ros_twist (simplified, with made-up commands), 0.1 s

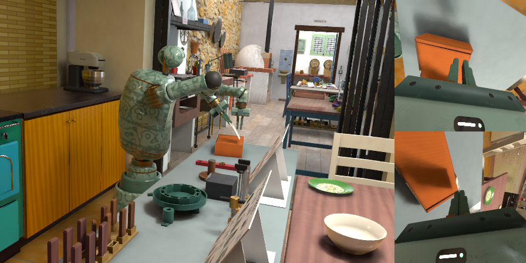R 501 -25 971, 68 -7 -73, 73 -5 68, 0. L 568 131 913, 1 -6 -100, 100 -8 1, 10. Base. Camera 413 -2219 1372, -4 98 -21, 100 6 7

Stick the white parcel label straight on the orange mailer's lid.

right_twist: {linear: {x: 0.001, y: 0.041, z: -0.007}, angular: {x: -0.04, y: -0.02, z: 0.06}}
right_gripper: {position: 0.000}
left_twist: {linear: {x: 0.000, y: 0.000, z: 0.000}, angular: {x: 0.00, y: 0.00, z: 0.00}}
left_gripper: {position: 0.010}
cmd_vel: {linear: {x: 0.000, y: 0.000}, angular: {z: 0.00}}
